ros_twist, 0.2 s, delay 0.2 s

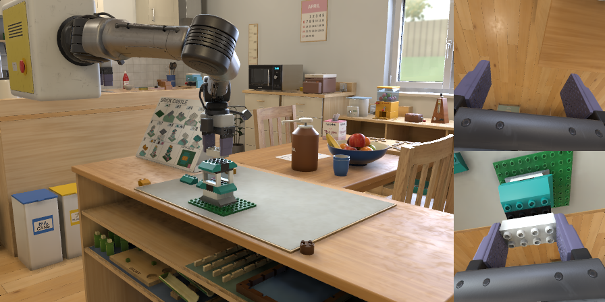R 337 -356 171, 0 0 -100, 6 -100 0, 62. L 372 526 334, 0 0 -100, 0 -100 0, 94. Base. Camera -397 -1330 413, 61 77 -20, 78 -62 -1

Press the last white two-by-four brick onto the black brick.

right_twist: {linear: {x: 0.002, y: 0.003, z: -0.035}, angular: {x: 0.00, y: 0.00, z: 0.00}}
right_gripper: {position: 0.050}
left_twist: {linear: {x: 0.000, y: 0.000, z: 0.000}, angular: {x: 0.00, y: 0.00, z: 0.00}}
left_gripper: {position: 0.094}
cmd_vel: {linear: {x: 0.000, y: 0.000}, angular: {z: 0.00}}
